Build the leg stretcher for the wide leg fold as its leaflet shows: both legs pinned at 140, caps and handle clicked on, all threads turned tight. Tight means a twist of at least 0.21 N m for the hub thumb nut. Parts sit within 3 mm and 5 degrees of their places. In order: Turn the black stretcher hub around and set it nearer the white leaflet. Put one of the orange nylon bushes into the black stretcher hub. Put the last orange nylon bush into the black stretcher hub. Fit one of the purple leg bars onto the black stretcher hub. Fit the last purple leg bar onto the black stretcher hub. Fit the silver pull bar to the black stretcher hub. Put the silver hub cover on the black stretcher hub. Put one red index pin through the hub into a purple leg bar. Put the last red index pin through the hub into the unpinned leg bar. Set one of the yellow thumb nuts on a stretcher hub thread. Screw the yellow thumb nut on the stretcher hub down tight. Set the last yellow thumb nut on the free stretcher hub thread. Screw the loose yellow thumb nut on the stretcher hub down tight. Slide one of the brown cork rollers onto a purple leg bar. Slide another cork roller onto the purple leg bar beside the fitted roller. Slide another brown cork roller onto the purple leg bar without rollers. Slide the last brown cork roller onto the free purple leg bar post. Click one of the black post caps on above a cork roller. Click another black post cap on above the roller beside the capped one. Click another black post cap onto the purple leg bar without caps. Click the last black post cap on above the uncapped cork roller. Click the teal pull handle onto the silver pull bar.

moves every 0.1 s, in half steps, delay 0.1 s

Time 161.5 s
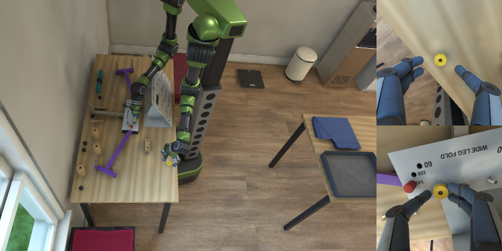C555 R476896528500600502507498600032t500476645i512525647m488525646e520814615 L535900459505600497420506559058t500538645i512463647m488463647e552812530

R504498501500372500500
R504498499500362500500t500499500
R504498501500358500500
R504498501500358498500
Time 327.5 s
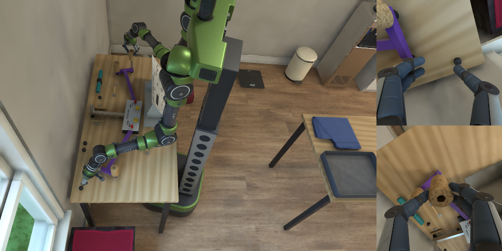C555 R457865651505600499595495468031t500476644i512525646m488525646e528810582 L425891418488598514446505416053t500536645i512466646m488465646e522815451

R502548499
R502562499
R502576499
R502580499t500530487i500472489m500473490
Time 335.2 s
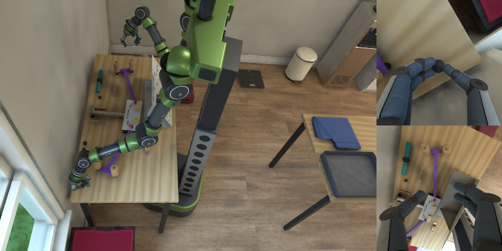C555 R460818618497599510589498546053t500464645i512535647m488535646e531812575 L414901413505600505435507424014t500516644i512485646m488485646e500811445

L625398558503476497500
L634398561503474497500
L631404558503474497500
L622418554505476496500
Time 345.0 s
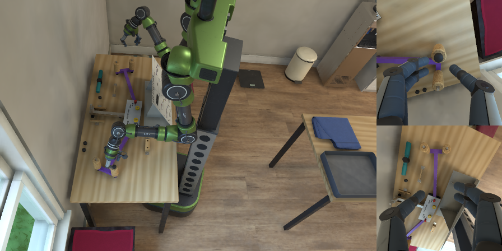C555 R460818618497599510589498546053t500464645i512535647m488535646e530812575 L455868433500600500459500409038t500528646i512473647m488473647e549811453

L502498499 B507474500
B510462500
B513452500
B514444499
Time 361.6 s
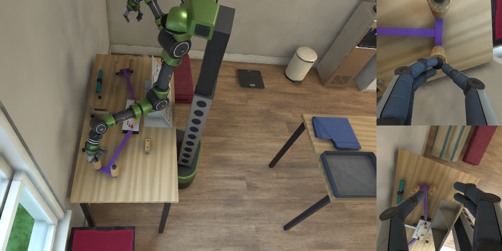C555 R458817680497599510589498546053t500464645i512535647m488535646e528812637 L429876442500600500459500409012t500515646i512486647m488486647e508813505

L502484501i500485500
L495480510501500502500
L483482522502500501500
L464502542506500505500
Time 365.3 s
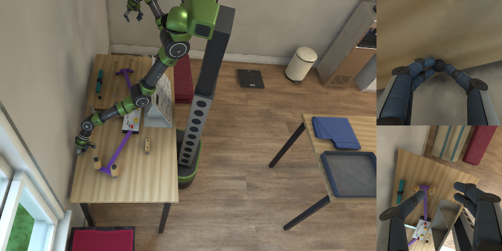C555 R458817681497599510589498546053t500464645i512535647m488535646e528812637 L402909473489599511459505409016t500518646i512485647m488486647e485807503

Lt500488495i500508496m500508496
Lt500485494i500511496m500511496
hold
Lt500487495
hold
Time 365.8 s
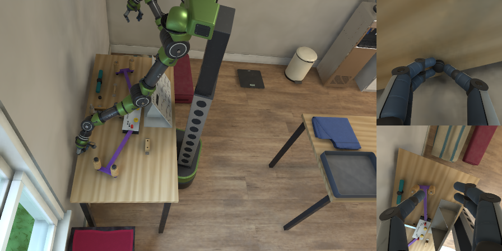C555 R458817681497599510589498546053t500464645i512535647m488535646e528812637 L402909473489599511459506409013t500516644i512485646m488486646e485807503

L507500502
L508492506500502500500
L512480513500506500500
L518462526500510500500
L529450548500516500500t500492498i500508498m500507498
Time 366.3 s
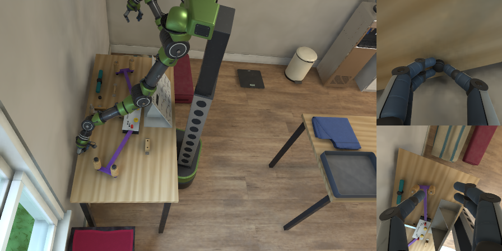C555 R458817681497599510589498546053t500464645i512535647m488535646e528812637 L403909474489599511459506409013t500516644i512485646m488486646e487808504

L548448578500526500500
L564452606502536499500t500491497i500508497m500507497
L578456632502544499500t500489496i500509496m500508496
L586460646502548499500t500488495i500510496m500509496
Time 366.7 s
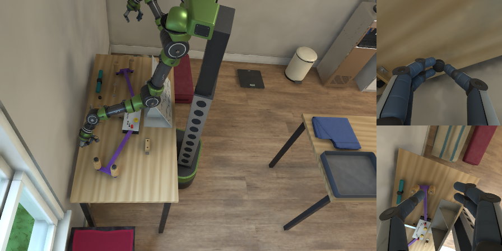C555 R458817681497599510589498546053t500464645i512535647m488535646e528812637 L409901484491599512448506415014t500517645i512485647m488486647e501812510

L590464653502550499500t500487495i500510496m500510496
L591466655502550499500
L591466657504552499500
L589466657503552497500
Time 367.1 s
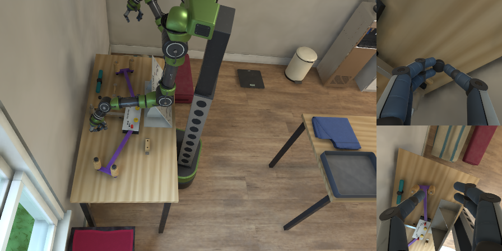C555 R458817681497599510589498546053t500464645i512535647m488535646e528812637 L422895507495599514428506431013t500516645i512485646m488487646e521815514

L589466657503552497500
L584468661503552497500
L580468662504554499500
L573468666504554499500
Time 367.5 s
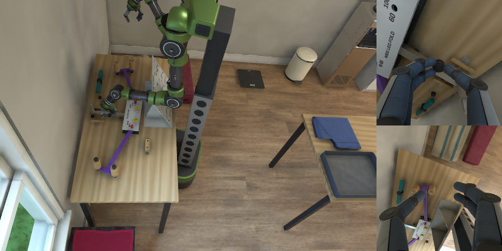C555 R458817681497599510589498546053t500464645i512535647m488535646e528812637 L436890532500599516412507454013t500516645i512485646m488487646e533814512

L566466668504554499500
L559466673501552498500
L549466675501552498500
L541466678501552498500
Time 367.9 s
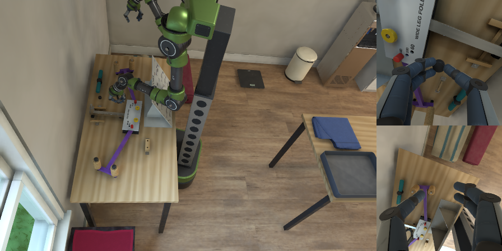C555 R458817681497599510589498546053t500464645i512535647m488535646e528812637 L446885559505599515402508482013t500516645i512485646m488487646e532814507

L535468679503552497500
L528466681503552497500
L524466683503552497500
L520466684501552498500
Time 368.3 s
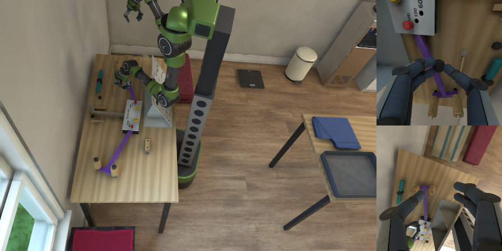C555 R458817681497599510589498546053t500464645i512535647m488535646e528812637 L452880586510599513401509510013t500516645i512485646m488487646e522815514

L520466684501552498500
L520466684501552498500
L520468682501552498500
L519472672502550499500
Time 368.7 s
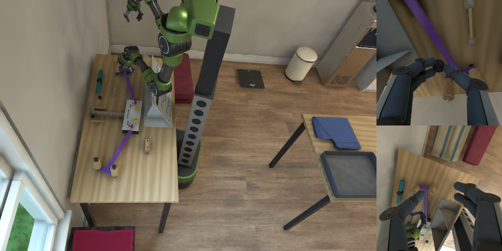C555 R458817681497599510589498546053t500464645i512535647m488535646e528812637 L455875615515598509408510537013t500516645i512485646m488487646e511812531

L516478656502544499500
L515488629502538499500
L512500599502528499500
L509510568502520499500
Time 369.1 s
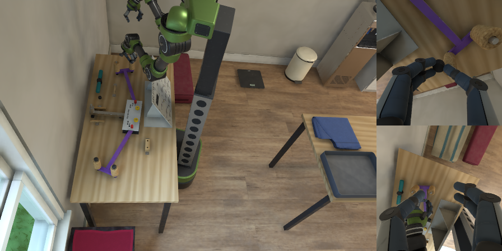C555 R458818681497599510589498546053t500464645i512535647m488535646e528812637 L457872641517598505420511559013t500516645i512485646m488487646e502805552

L507512544502512499500
L503508524500508500500
Lt500492497i500508497m500506498
hold
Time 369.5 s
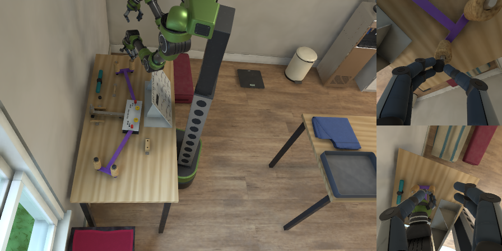C555 R458817681497599510589498546053t500464645i512535647m488535646e528812637 L458873651518598504426511567013t500516645i512485646m488487646e499799561

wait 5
L501498496
hold
hold
hold
L497498497502500499500
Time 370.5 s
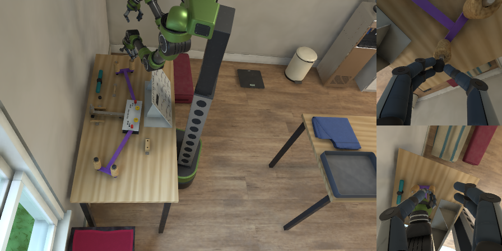C555 R458817681497599510589498546053t500464645i512535647m488535646e528812637 L458874651518598503427511567014t500517645i512485646m488486646e499799561

L493498496
L493504496
L496512495
L499514496
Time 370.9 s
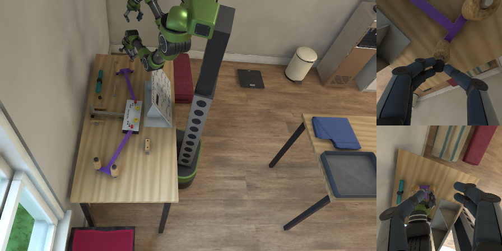C555 R458817681497599510589498546053t500464645i512535647m488535646e528812637 L457874651519598504427511567014t500517645i512485646m488486646e498799561

L501514496
L501512498
L501512498
L501512498
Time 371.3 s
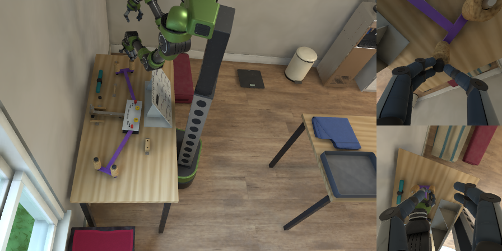C555 R458817681497599510589498546053t500464645i512535647m488535646e528812637 L457876651519598504427511567014t500517645i512485646m488486646e498798562

L501510498
L501506498
hold
hold
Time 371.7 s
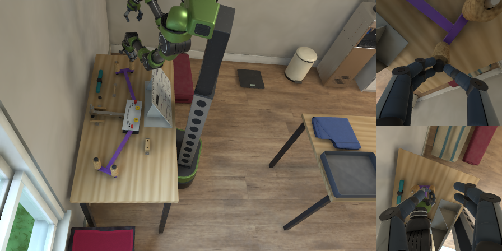C555 R458817681497599510589498546053t500464645i512535647m488535646e528812637 L457878651519598504427511567014t500517645i512485646m488486646e497798562

hold
Lt500494498i500506498m500505498
L503496497501500502500t500498499i500502499m500502499
L503494497500500508500t500501500i500499500m500499500
L503490497497500518500t500502500i500498500m500498500
L506486498495500526500t500502500i500497500m500497500
L506480500493500533500i500498500
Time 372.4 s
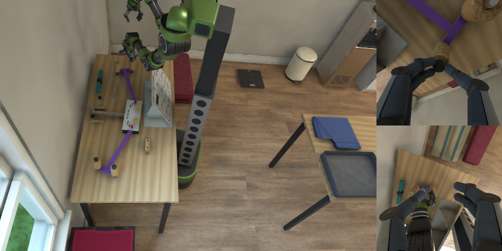C555 R458818681497599510589498546053t500464645i512535647m488535646e528812637 L457878651515599504426509567017t500519645i512484647m488485646e499798562

L506484500495502526500i500498500m500497500
hold
Li500499500m500498500
Li500499500
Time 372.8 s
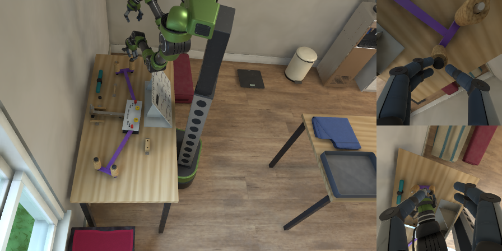C555 R458817681497599510589498546053t500464645i512535647m488535646e528812637 L457876651501600501426500568021t500520645i512482646m488482646e502800561

Lt500501500
hold
Lt500496500i500505500m500504500
L503496497
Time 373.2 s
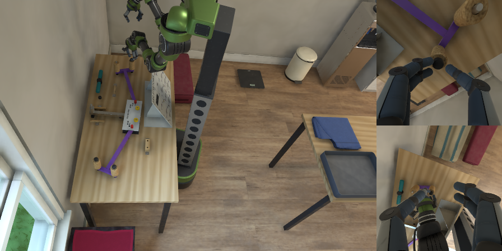C555 R458818681497599510589498546053t500464645i512535647m488535646e528812637 L457876651500600500426500568022t500520645i512481647m488481646e503800561

Li500505500m500504500
L501498498t500496500i500505500m500504500
Lt500496500i500504500m500504500
Lt500496500m500504500
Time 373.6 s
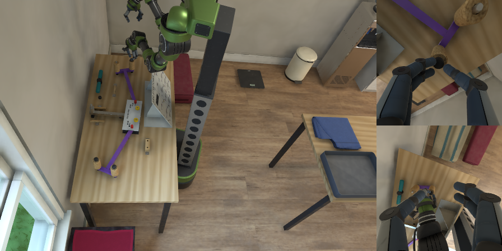C555 R458817681497599510589498546053t500464645i512535647m488535646e528812637 L457875651500600500426500568013t500516645i512486647m488485646e503800561

Lt500494498i500506498m500505498
Lt500499500i500501500m500502500
Lt500494497i500505498m500505498
Lt500501501i500498501m500499501
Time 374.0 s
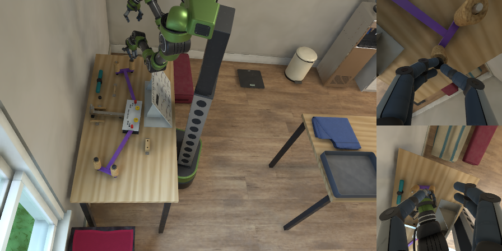C555 R458817681497599510589498546053t500464645i512535647m488535646e528812637 L457875651500600500426500568000t500509643i512492645m488491645e503800561

Lt500496499i500504499m500503499
Lt500492496i500507497m500506497
L501500498t500502502i500498501m500498501
L501504498t500505503
L501510498t500506503
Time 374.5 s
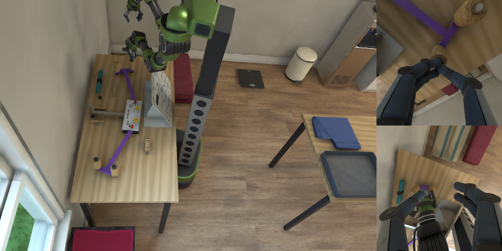C555 R458817681497599510589498546053t500464645i512535647m488535646e528812637 L457876651500600500426500568000t500507644i512493645m488493645e503800561

L501514498m500498501
L503520495i500497501
L503524495
L503530495
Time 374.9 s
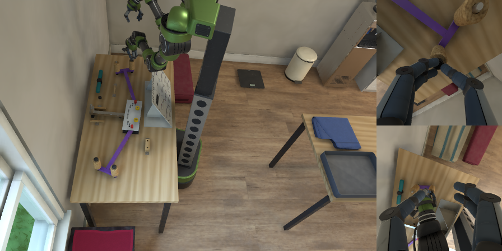C555 R458817681497599510589498546053t500464645i512535647m488535646e528812637 L457876651500600501426500568003t500511645i512491645m488490646e502799562

L501534496i500497502
L501538498i500496503m500498502
L501538498498498501500m500498503
L501540496i500495504
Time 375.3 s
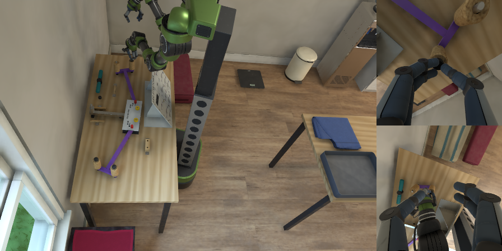C555 R458817680497599510589498546053t500464645i512535647m488535646e528812637 L457877651500600501427499568004t500511645i512491644m488490645e502799562

Lm500498504
Li500495505
Li500494505m500497504
Lm500497505
hold
Li500493505
L503542495i500493505
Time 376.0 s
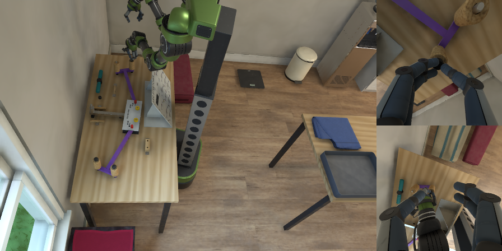C555 R459817680497599511589498546053t500464645i512535647m488535646e528812637 L457876651500600500426500568004t500511645i512491645m488490646e502798563

Lm500496505
L503538495i500492505
L503530495i500492505
L503522495
L503512495i500491505
L505504494m500496503
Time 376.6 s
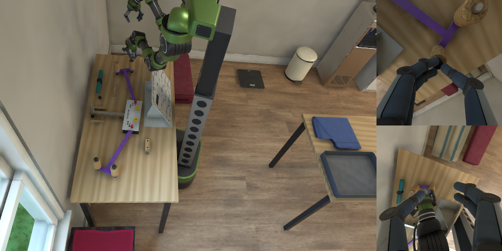C555 R458817680497599510589498546053t500464645i512535647m488535646e528812637 L457876651500600500426500567004t500511645i512491647m488490647e502799563

L505500494
L506498492i500492502
L506498492m500497501
Li500497500m500498500
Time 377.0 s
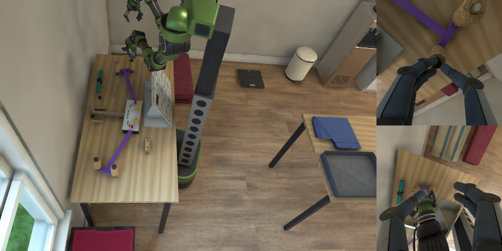C555 R458818681497599510589498546053t500464645i512535647m488535646e528812637 L457875652500600500426500567007t500511645i512486650m488488649e502800562

Li500505497m500501498
Li500507497m500503497
Li500506497
Lt500503500i500500499m500498499
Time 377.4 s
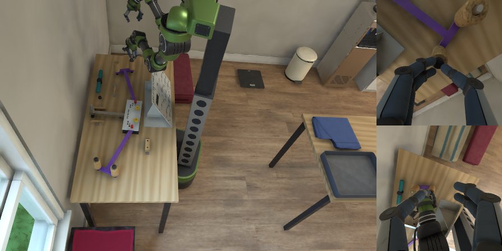C555 R458817681497599510589498546053t500464645i512535647m488535646e528812637 L457875651500600500426500567007t500511645i512487648m488488648e503800561

Lt500507500i500495499m500494499
L501496498m500494500
L500490494
L497480488502498499500
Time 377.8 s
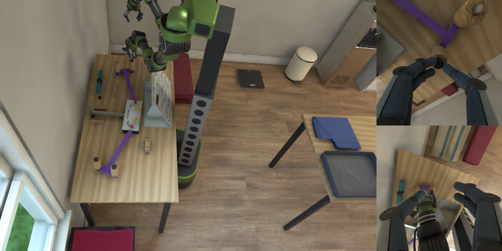C555 R458817681497599510589498546053t500464645i512535647m488535646e528812637 L457875651500600500426500567015t500517645i512485647m488485646e503800561

L491466478502494499500
L484454465500488500500
L468448439500478500500
L452446412500470500500
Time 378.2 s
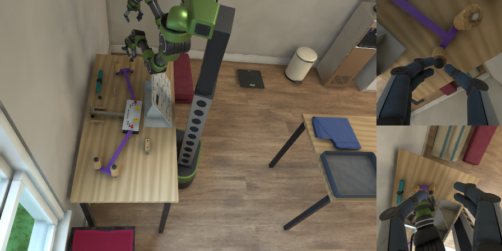C555 R458817681497599510589498546053t500464645i512535647m488535646e528812637 L456871649500600501424500565018t500518645i512483646m488483647e503802558

L435446384500460500500
L425448365500454500500
L420450354500450500500
L420452348498448501500
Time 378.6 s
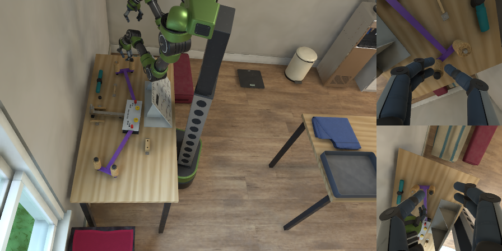C555 R458817681497599510589498546053t500464645i512535647m488535646e528812637 L447863633500600501413500550018t500518645i512483646m488483647e504807548

L428452344498446501500
L435452342498446501500
L446452337498444501500
L456452334498446499500
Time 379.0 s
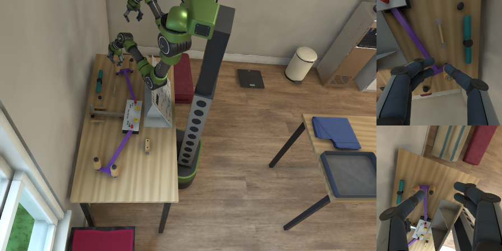C555 R458817681497599510589498546053t500464645i512535647m488535646e528812637 L435855609500600501403500523018t500518645i512483646m488483647e505810537

L469452330498444499500
L481452328498446501500
L493454327500446500500
L502454327498446501500
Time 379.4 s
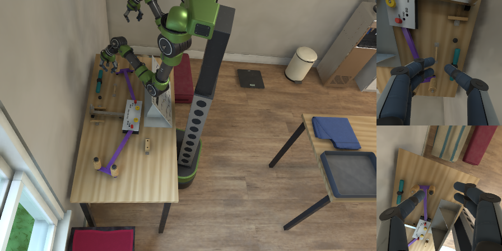C555 R458817681497599510589498546053t500464645i512535647m488535646e528812637 L429847583500600501400500493018t500518645i512483646m488483647e508813527

L510456326498446501500
L515458329498446499500
L518466341498450499500
L517476360498456499500
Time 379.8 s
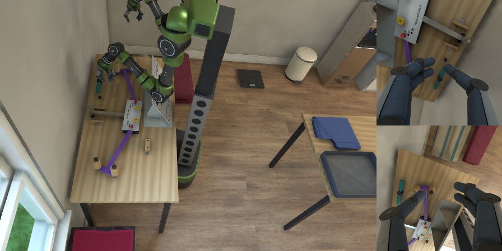C555 R458817681497599510589498546053t500464645i512535647m488535646e528812637 L429840556500600501406500465018t500518645i512483646m488483647e515814519

L515492387498466501500
L510504414498474501500
L508510441498482501500
L505510461
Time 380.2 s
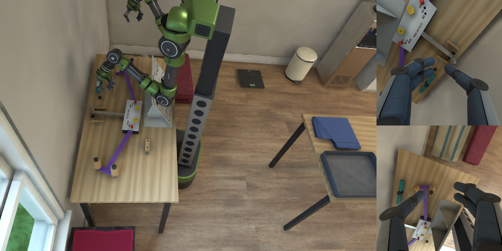C555 R458817681497599510589498546053t500464645i512535647m488535646e528812637 L432838536500600501416500446018t500518645i512483646m488483647e521815515

L504506478500494500500
hold
hold
hold
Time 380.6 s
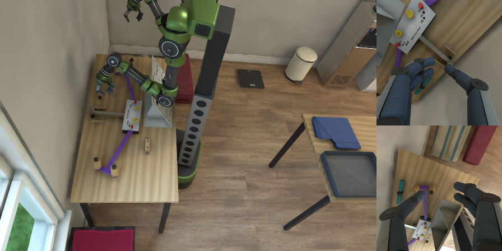C555 R458817681497599510589498546053t500464645i512535647m488535646e528812637 L432839532500600501419500442018t500518645i512483646m488483647e522815514

hold
B500499503
B500495513
B500489528
B501483543
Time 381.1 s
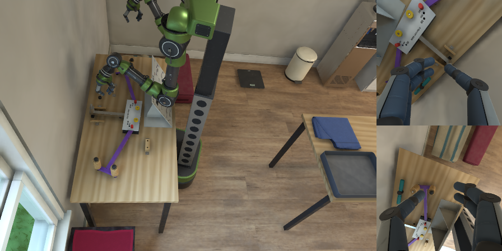C555 R457817680497599510588498547053t500464645i512535647m488535646e527812637 L433839530500600501420501440018t500518645i512483646m488483647e523815514

B502479555
B502475565
B502473572
B502471577
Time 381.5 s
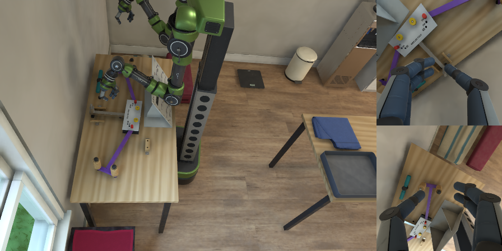C555 R441817672495599510580498560053t500464645i512535647m488535646e518812641 L440839521500600501429501429018t500518645i512483646m488483647e532815519

B503471577
B502472574
B502475568
B502479559
